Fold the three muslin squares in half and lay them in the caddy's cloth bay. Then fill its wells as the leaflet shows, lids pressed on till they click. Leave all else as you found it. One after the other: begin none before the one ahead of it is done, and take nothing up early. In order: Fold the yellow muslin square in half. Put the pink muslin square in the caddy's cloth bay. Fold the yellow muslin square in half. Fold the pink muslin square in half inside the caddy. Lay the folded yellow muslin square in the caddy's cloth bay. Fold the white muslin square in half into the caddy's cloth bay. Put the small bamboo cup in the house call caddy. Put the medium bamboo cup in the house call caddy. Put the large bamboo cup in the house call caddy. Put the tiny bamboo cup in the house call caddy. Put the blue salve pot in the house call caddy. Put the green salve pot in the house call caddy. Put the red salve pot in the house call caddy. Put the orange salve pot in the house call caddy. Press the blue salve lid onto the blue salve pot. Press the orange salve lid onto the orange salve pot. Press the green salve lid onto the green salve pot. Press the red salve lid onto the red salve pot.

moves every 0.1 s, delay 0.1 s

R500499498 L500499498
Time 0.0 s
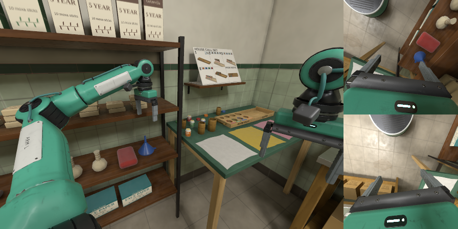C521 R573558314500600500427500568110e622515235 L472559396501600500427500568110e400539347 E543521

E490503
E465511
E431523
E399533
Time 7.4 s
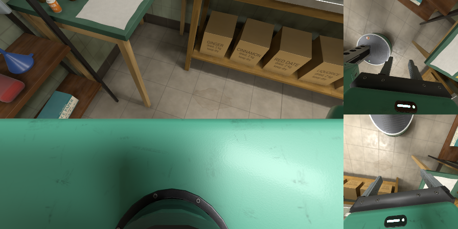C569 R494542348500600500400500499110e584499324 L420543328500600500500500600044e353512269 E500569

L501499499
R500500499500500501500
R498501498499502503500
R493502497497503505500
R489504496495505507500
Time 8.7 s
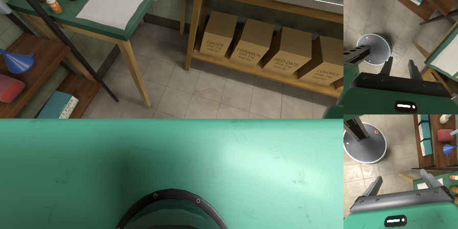C569 R476542343458588477412467533110e587507327 L420543328500600500500500600044e353512268 E500569

R477467489483515522500e514500496
R481461492483516522500e516498494
R484455496482518523500e518495491
R488450500481520523500e520493489
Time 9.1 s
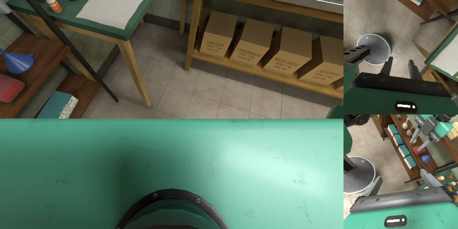C569 R466529339429564471434455561110e593506326 L420543328500600500500500600044e353512268 E500569

R493448505480521523500e520493488
R498447512479522523500e520493487
R505449519477525523500e521494486
R512452526476526522500e522494485
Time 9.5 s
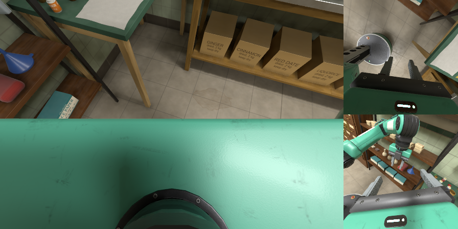C569 R462508341406529483472462588110e602503320 L420543328500600500500500600044e353512269 E500569

R520456532475528521500e522494484
R528463538474529520500e521495483
R537472541473531519500
R545484543472532517500e522496482
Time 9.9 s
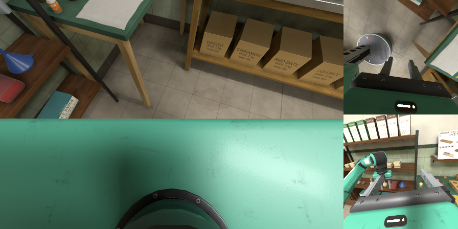C569 R470490355402499517517495598110e611499313 L420543328500600500499500600044e353512269 E500569

R552494540472532516500
R559507538471533514500e521498481
R564518532471533512500e520498480
R568528524470533510500e519498480
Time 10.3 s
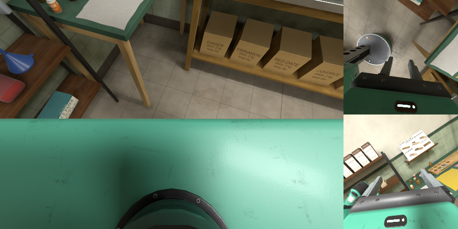C569 R491488373421495562555541573110e620498304 L420543328500600500500500600044e352512269 E500569

R570537515470533508500e518499480
R571543504470532506500e517500481
R571548494470532504500
R570549483471531503500
